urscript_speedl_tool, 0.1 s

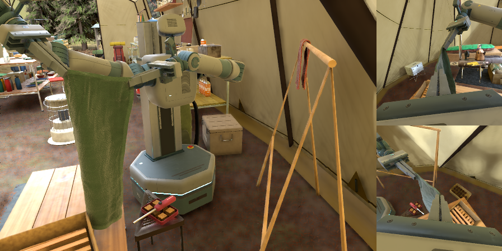R -350 96 739, 72 67 -19, -26 0 -97, 3. L -189 148 830, -72 15 -68, -68 1 73, 3. Camera 1084, -1 34 94, 100 4 0

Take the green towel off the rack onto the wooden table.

speedl(in_tool([-0.012, -0.019, -0.020, 0.00, 0.00, 0.00]), a=5) # right
rq_move(255) # right
speedl(in_tool([0.005, 0.023, -0.001, 0.00, 0.00, 0.00]), a=5) # left
rq_move(255) # left
